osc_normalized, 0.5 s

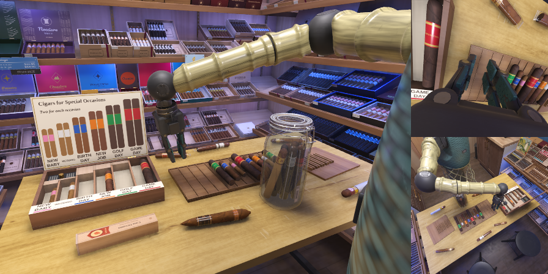R 795 -203 838, 3 -19 -98, -29 -94 18, 26. Base. Camera 156 228 1189, 70 -62 -36, -66 -76 1

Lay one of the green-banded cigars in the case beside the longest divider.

[-0.238, -0.632, -0.078, -0.057, 0.125, -0.007, 0.46, 0.000, 0.000, 0.000]
